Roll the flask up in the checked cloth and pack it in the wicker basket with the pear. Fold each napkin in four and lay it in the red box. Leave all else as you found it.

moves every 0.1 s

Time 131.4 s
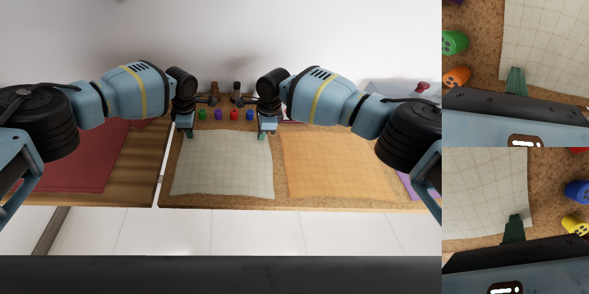C551 R535631361500600500504500600000e579560299 L473632363500600501496501400000e428555304 E500552

hold
hold
R500498496 L500499497
R500495495500500500527 L500496495499500500527
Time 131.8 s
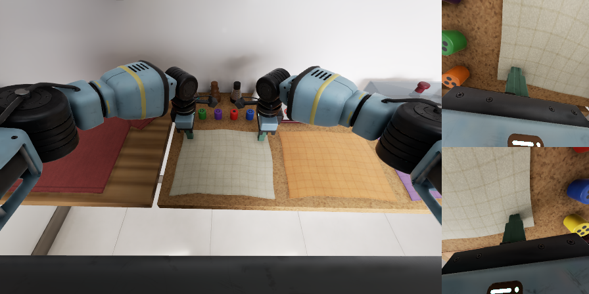C551 R534631359500600500504500600000e580560299 L473632362500600500496500400000e427555304 E500552

R500494497 L500494497
R500496499500500500540 L500495499500500500540
R500499500499500500535 L500499500500500500537
hold
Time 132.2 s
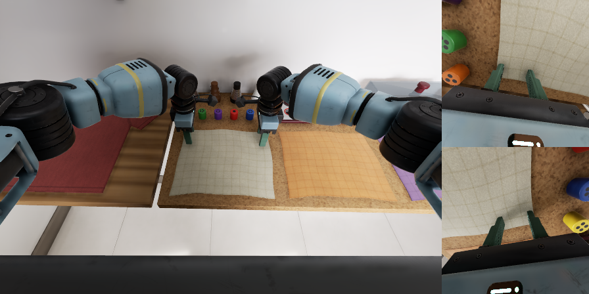C551 R535629359500600500504500600053e581559299 L473630361500600500496500400053e426554304 E500552

hold
hold
R500502500 L500502500
R500504500 L500503500
R500505500 L500504500
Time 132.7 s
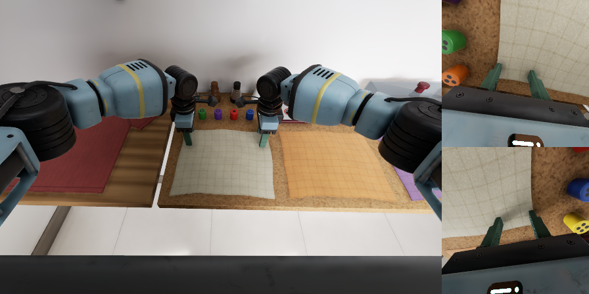C551 R535630359500600500504500600053e581560299 L473631361500600500496500400054e426554304 E500552

R500504500 L499504500
R500503500 L499504500
R500503500 L500503500
hold
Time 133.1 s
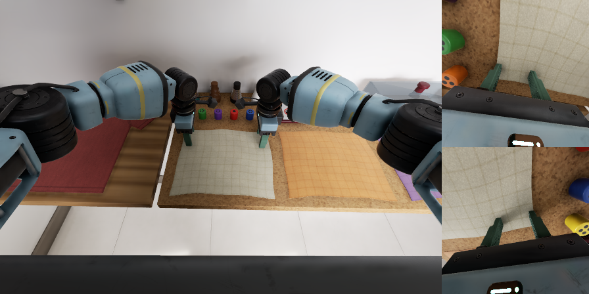C551 R535631359500600500504500600053e580561299 L473632361500600500496500400054e427555304 E500552

R500502500500500500495 L500502500500500500494
R500502499 L500502499
R500502498500500500493 L500502499500500500489
R500502497 L500502498
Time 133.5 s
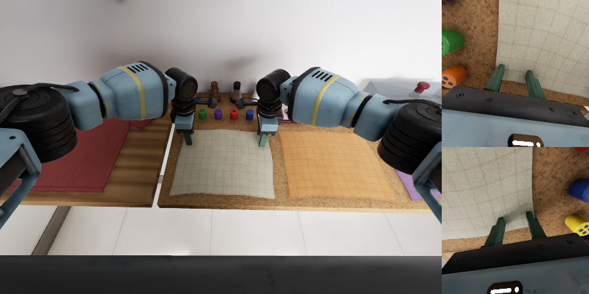C551 R535631359500600500504500600042e581561299 L473632361500600500496500400042e426555304 E500552

R500502497500500500494 L500502498500500500494
R500502497 L500502497
R500502498499500500494 L500502498500500500494
R500502497 L500502497
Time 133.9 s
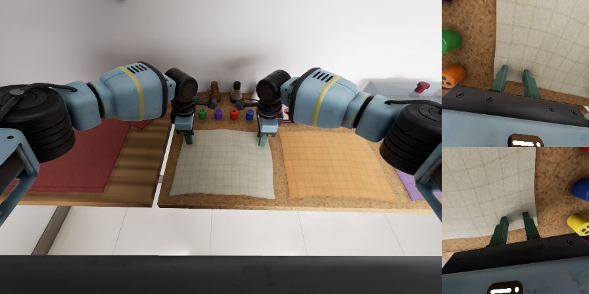C551 R534631358500600500504500600030e581561299 L473632360500600500496500400029e425555304 E500552

R500502498500500500494 L500502498500500500495
R500502497 L500502497
R500502496500500500495 L500502498500500500494
L500502497
